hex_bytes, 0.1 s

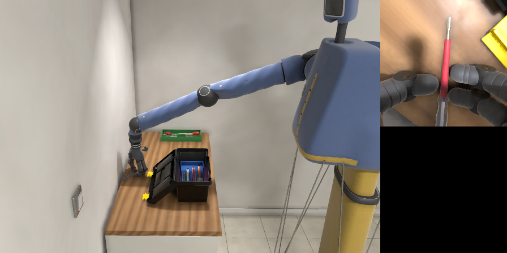R -309 1059 1748, 0 100 0, 67 0 -74, 12, tips 0 -18 158, 15 17 159, -15 17 160. Base. Camera 1061, 1 39 92, 100 -1 0

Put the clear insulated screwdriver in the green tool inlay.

800800800800800800E868007EE802800800800800800800800800800
